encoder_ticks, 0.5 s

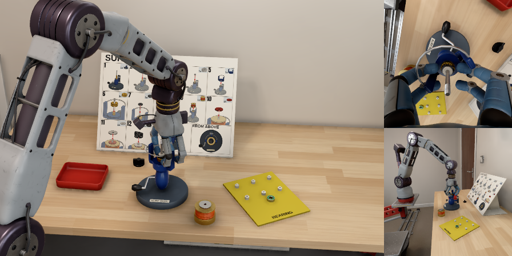R joints 30 27 103 0 50 -57, 772 -271 112, 0 1 -100, 90 44 0, 30, tips 19 -23 131, 18 23 131, -18 22 130, -18 -22 131. Torso joints 334. Camera -517 -414 952, 87 5 -50, 7 -100 1
2393,2354,3222,2053,2620,1405,30,19,-23,131,18,23,131,-18,22,130,-18,-22,131,334

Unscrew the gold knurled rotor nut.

2404,2328,3265,2056,2600,2172,30,19,-23,131,18,23,131,-18,21,130,-18,-22,131,334
